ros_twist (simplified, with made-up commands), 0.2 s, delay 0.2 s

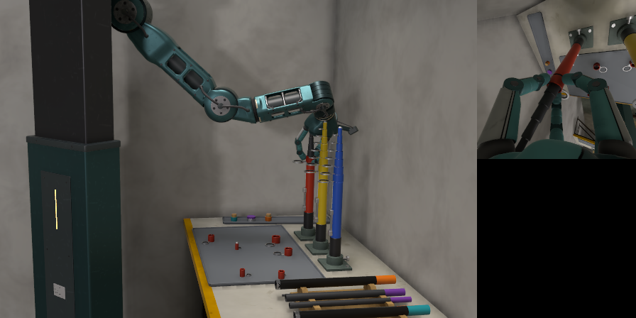R 485 -333 247, 21 39 -90, -97 2 -22, 26, tips 0 -21 153, 17 10 152, -20 11 153. Base. Camera -1062 -1232 548, 79 59 -17, 61 -80 1

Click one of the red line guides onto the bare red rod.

twist: {linear: {x: 0.001, y: 0.003, z: 0.017}, angular: {x: 0.07, y: -0.02, z: 0.00}}
gripper: {position: 0.033}
thumb: {thumb_x: 0.000, thumb_y: -0.019, thumb_z: 0.001}
index: {index_x: 0.019, index_y: 0.011, index_z: 0.000}
middle: {middle_x: -0.017, middle_y: 0.010, middle_z: 0.000}
cmd_vel: {linear: {x: 0.000, y: 0.000}, angular: {z: 0.00}}
